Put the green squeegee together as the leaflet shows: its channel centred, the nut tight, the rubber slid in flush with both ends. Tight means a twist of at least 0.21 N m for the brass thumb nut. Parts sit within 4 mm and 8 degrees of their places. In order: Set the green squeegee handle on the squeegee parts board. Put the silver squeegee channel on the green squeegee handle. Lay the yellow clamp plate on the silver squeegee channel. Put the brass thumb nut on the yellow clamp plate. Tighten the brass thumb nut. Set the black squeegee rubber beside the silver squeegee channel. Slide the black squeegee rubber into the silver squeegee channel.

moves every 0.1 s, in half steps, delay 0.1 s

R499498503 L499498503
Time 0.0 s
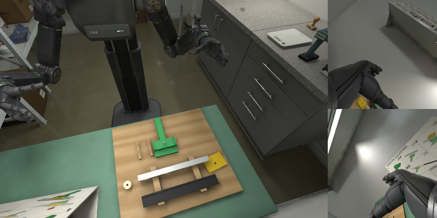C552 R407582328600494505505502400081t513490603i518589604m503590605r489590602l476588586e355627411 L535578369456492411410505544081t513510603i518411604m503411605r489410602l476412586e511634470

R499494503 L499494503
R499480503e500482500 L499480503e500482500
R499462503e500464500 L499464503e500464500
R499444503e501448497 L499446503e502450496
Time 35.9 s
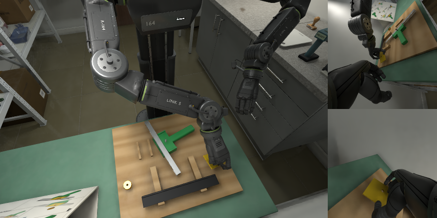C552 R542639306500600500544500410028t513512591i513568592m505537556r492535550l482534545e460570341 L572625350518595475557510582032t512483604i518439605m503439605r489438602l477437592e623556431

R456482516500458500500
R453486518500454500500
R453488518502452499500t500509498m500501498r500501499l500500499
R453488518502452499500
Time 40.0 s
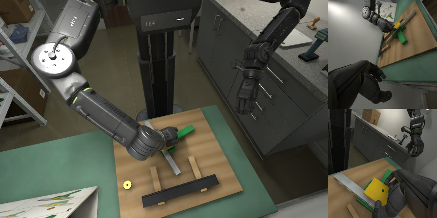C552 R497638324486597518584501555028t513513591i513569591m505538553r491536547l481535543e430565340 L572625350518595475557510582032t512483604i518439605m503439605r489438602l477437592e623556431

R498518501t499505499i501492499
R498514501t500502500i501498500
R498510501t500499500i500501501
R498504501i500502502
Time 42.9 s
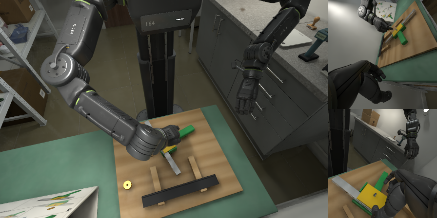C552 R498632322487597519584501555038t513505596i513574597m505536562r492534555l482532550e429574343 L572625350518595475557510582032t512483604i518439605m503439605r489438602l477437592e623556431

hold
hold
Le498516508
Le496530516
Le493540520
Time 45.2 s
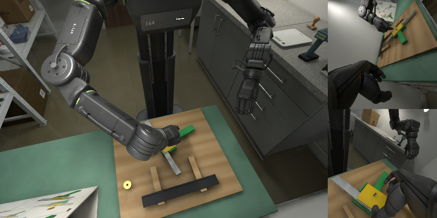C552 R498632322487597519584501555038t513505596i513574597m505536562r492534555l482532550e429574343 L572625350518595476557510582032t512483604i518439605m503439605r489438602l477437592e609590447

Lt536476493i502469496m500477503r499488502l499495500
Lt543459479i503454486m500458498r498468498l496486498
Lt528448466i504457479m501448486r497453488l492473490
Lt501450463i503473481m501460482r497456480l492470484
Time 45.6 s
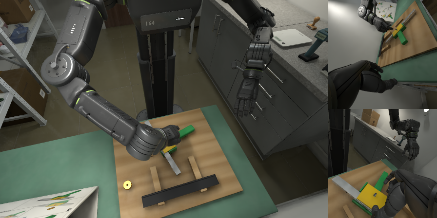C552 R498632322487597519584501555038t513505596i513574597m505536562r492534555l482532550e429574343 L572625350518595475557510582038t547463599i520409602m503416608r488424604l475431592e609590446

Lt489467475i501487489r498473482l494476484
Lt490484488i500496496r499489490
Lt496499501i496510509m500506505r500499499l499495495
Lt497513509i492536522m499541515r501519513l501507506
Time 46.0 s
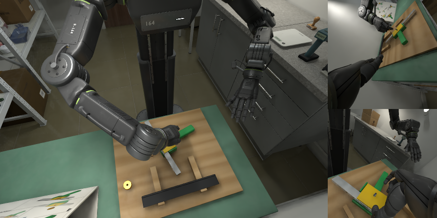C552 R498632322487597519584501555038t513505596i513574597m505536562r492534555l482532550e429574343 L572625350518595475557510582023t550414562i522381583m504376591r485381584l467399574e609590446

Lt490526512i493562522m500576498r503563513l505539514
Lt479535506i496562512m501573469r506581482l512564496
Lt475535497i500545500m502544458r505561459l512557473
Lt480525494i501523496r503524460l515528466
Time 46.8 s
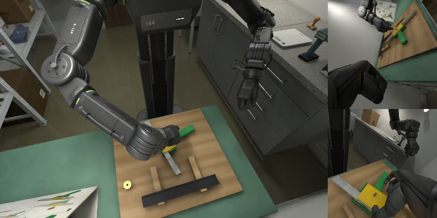C552 R498632322487597519584501555038t513505596i513574597m505536562r492534555l482532550e429574343 L572625350518595475557510582000t520461569i514458605m505464563r491466556l481467553e609590446

Rt500494506i503508507m499506521 Lt499502499
Rt501489507i504510507m499527538 Lt499501500
Rt502488505i505510504m500548536 Lt499501500i500501500
Rt501492502i505505501
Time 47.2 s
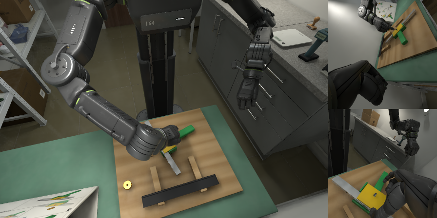C552 R498632322487597519584501555052t513498602i515583604m504542585r492534555l482532550e429574343 L572625350518595475557510582000t519463567i514459605m505464562r491466556l481467551e609590446

Rt499496500i503502500m501529505
Rm501513500
hold
R497500502t499503501i500497501m500496500 L494500501
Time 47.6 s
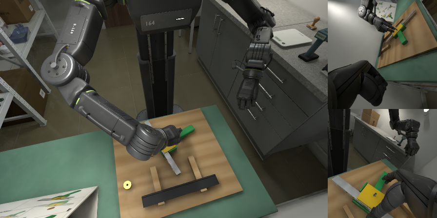C552 R498632322487597519584501555081t513490603i520589604m505587606r492534555l482532550e429574343 L572625350518595475557510582000t518463568i514460605m505464562r491466556l481467551e609590446

R494498497497504499500t500509501i500492501m500489500 L483498498499502503500
R487498489494510497500t500511501i500488501m500489500 L465498492497504506500
R476494479488520495500t500513500i500489500m500489500e461484504 L436498486495508512500
R467494471483526494500t500510500i500490500m500488500e447480508 L411498477494510517500
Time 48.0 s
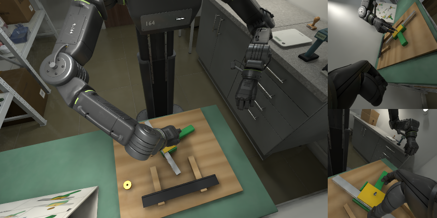C552 R498632321487598518585501553070t513498605i520580606m505580605r492534555l482532550e428574344 L570625349517595475557511581000t518463568i514460605m505464562r491466556l481467551e608591446

R458492464479532491500t500511500i500490500m500488500 L392498472491514521500
R456494460478534490500t500506500i500491500m500495500 L384500470491514524500
R455492459478536490500t500505500i500497500m500496500 L381504469493516525500
R457494458480538489500t500501500 L382510471498514524500
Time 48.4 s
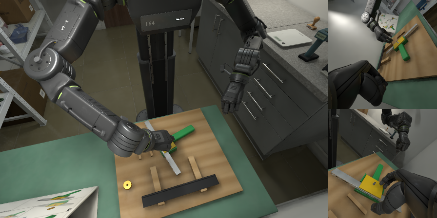C552 R492631315494599508593502537045t513510605i520568606m505567606r492534555l482532550e418571346 L553625345504595470561521576000t518463568i514460605m505464562r491466556l481467551e601599439

R457494458481538490500t500513498i500494499m500492498r500500499l500500499 L385518469501516525500
R457494458481538490500t500501500i500498500m500499500r500499500l500500501 L385524469502514524500
R456498456484538493500t500511498i500493499m500495499r500500499l500501500 L392530470504514523500
R455502454491538496500t500496501i500502500m500503501r500500501l500500501 L404536474505512520500
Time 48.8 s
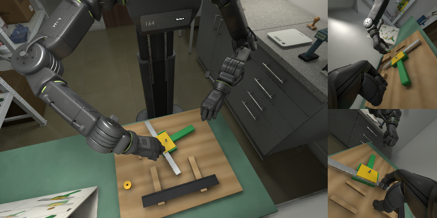C552 R485630307501600497599500515032t513518604i520563605m505562605r492534555l482532549e408570351 L532628339488595471564530571000t518463568i514460605m505464562r491466556l481467551e590607430

R453508451499540498500 L430544483504510514500
R454510448503542501500 L456550488502506511500
R454512448504544500500t500497500 L479548496
R455512450504542500500 L493540500
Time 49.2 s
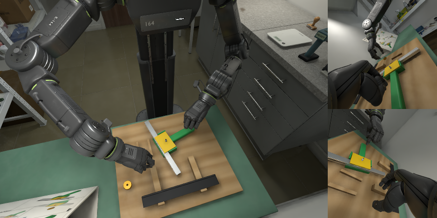C552 R476631298501600494600498492037t513515605i520565605m505564605r492534556l482532550e404569353 L518635335477594474565534567000t518463568i514460605m505464562r491466556l481467551e582611424

R456512452506542499500 L497530502
R460510454505538501500 L498524501
R467508463505530501500 L500518500
R478504474503520501500 L500522500
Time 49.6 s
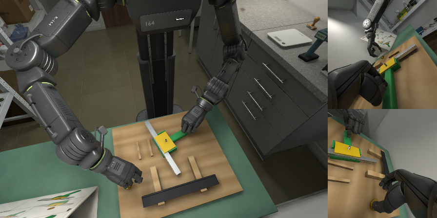C552 R469634290501600498594499467039t513513605i520565605m505565606r492534556l482532550e404570353 L517641335475593474565536567000t518463568i515460604m505464562r491466556l481467551e581611425

R489502485 L500526500
R496502493500506500500
L500526500
hold
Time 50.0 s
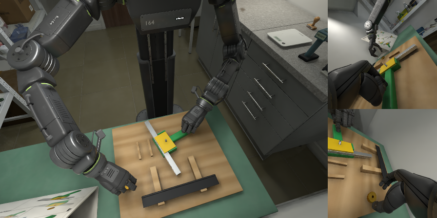C552 R466634286500600499591499459039t513513605i520565605m505565606r492534556l482532550e405570353 L516641335475593473565537567000t518463568i515460604m505464562r491466556l481467551e581611424

hold
Li500499500
hold
R501500497
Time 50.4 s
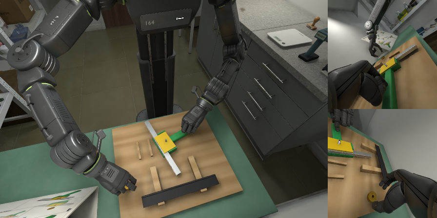C552 R466634286500600499591500458039t513513605i520565605m505565606r492534556l482532550e405570353 L516641335474593473565537567000t518463568i515460604m505464562r491466556l481467551e581611424

R502502496 Li500497501
Li499496501
hold
R501500497
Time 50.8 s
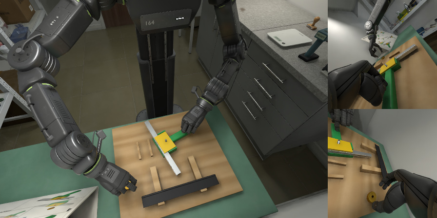C552 R466635286500600499591500458039t513513605i520565605m505565606r492534556l482532550e405570353 L516641335474593473565537567000t518463568i514460604m505464562r491466556l481467551e581611424

Li500500501
hold
R501504497500498500500 Li499496501
R501512497 Li500499500
R502524499 Li500498500
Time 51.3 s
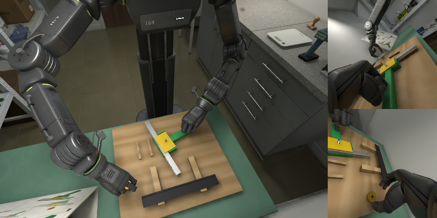C552 R466635286500600499591500459039t513513605i520565605m505565606r492534556l482532550e405570353 L516641335474593473565537567000t518463568i514460604m505464562r491466556l481467551e581611424

R502538499500498500500 Li499495501
R500544500500496500500 Li500501500
R500542500 L500526500i500502500
R500534500 Li500503499
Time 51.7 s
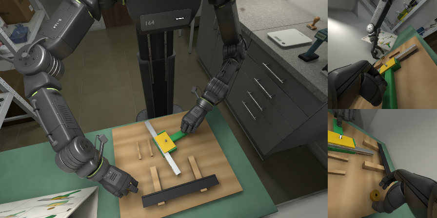C552 R466641286500600499592499460039t513513605i520565605m505565606r492534556l482532550e407573353 L516641335474593473565537567000t518463568i515460604m505464562r491466556l481467551e581611424

R502522499 Li501503499
R501512497 Li500501500
Li501504499
Li500503499
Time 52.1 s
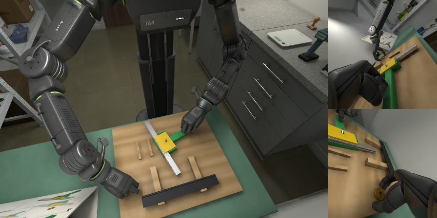C552 R466644286500600499592499460039t513513605i520565605m505565606r492534556l482532550e409575353 L516641334474593473564537567000t518463568i515461604m505464562r491466556l481467551e581611424

Rt500501500m500499500 Li501505498
Rt500506500i500495500m500495500 Li501505497
Li501506497
Rt500505500i500495500m500494500
Rt500505500i500495500m500494500 Li501504498
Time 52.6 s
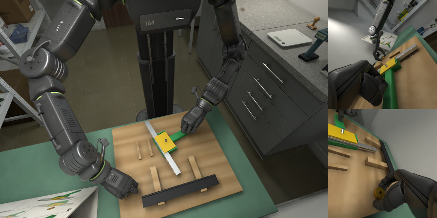C552 R466645286500600499592499460030t513518605i520561605m505560606r492534556l482532550e409575353 L516641334474593473564537567000t518463568i515462603m505464562r491466556l481467551e581611424

Rt500504500i500495500m500494500 Li501505498
Rt500505500i500495500m500494500
Rt500501500i500499500m500499500
Rt500508498i500497499m500497498r500500499l501500499 Li501507497
Rt501515496i499495498m500494497r500500497l501500498 Li501508496
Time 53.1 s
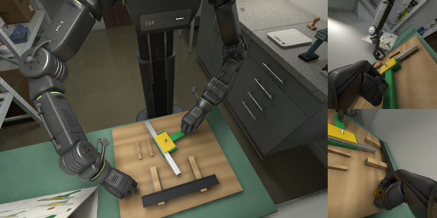C552 R466644286500600499592499460023t513520605i520557606m505555606r492534556l482532550e409575353 L516641334474593473564537567000t518463568i515462604m505464562r491466556l481467551e581611424

Rt501518495i499493498m500492497 Li502509496
R501494502i499492498l501500498
R501484502i499491498m499491497r500500498l501500498 Li501509495
R501466502t502516495r500500498 Li502509495
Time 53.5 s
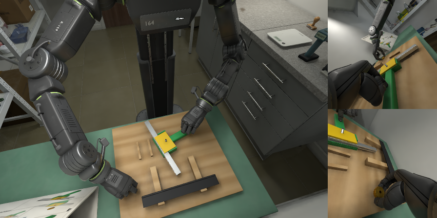C552 R466644286500600499592499460020t513523604i520557605m506555605r492534553l483533548e409575353 L516641334474593473564537567000t518463568i515463603m505464562r491466556l481467551e581611424

R503450501r500500498l500500498e484470496
R509442508497494499500 Le490506506
R518446520493486500500m500493497r500500498l500500498
R527458535486476499500
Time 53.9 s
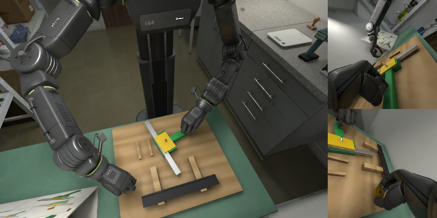C552 R467636286500600498592499462020t513523604i520557605m505554605r492533551l482533546e406571353 L516641334474593473564537567000t518463568i515463603m505464562r491466556l481467551e580611424

R536470546481468499500
R543480554478464499500t501516495r500501498l500501499
R546484556477462497500
R547486558477462497500 Li502509496
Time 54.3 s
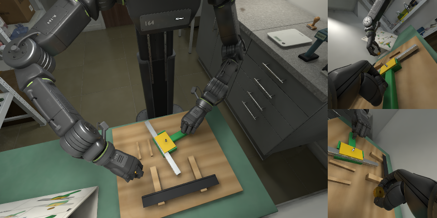C552 R473631294502599487598495480020t513523604i520557605m505554605r492534549l482533544e402569355 L516641334474593473564537567000t518463568i515463603m505464562r491466556l481467551e580612424

R546486559477460497500
R545488557481460499500
R546492556489460502500i499490497r500501499l500501499
R547498554501460506500
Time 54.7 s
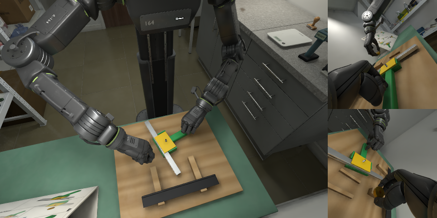C552 R480629303508597475600493504020t513523604i520557605m505554605r492534548l482534544e399569357 L516641334475593473564537567000t518463568i515463603m505464562r491466556l481467551e580612424

R549500553512460509500 Li502509495
R548502551519460512500
R548504551521462513500e550502467 Li502508496
R548504551521462513500r499501499l500501500
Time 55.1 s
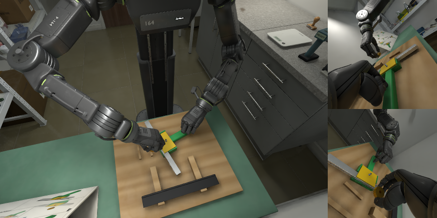C552 R488629313508598483596497527020t513523604i521556605m505554605r492535547l482535543e404571354 L516641334475593473564537567000t518463568i515463603m505464562r491466556l481467551e580612424

R548504551521462513500
R543510547519464512500
R538516538516470512500
R527522526511480507500
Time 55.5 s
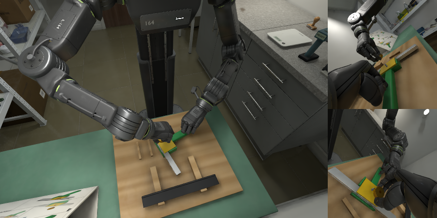C552 R496630322502600496588500548020t513523604i521556605m505554605r491536547l482536543e413571348 L516641334474593473564537567000t518463568i515463603m505464562r491466556l481467551e580612425

R515522514
R506518506503496501500
Li502509495
hold
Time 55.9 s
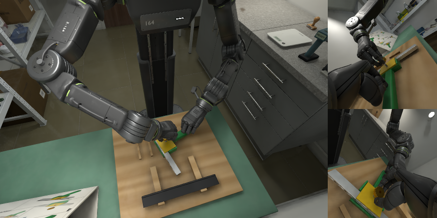C552 R498634324500600500584500553020t513523604i521556605m505554605r491536547l482536543e419574347 L516641334474593473564537567000t518463568i515463603m505464562r491466556l481467551e580612425

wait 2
Li502509496
R501500502
R502500503
Li502509495
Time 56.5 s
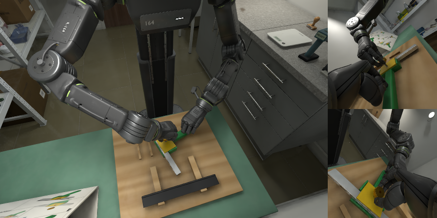C552 R498634324500600500584500553020t513523604i521556605m505554605r491536547l482536543e419574347 L516641334474593473564537567000t518463568i515463603m505464562r491466556l481467551e580612425

hold
hold
R502500499
R503500498501500502500
R504502495
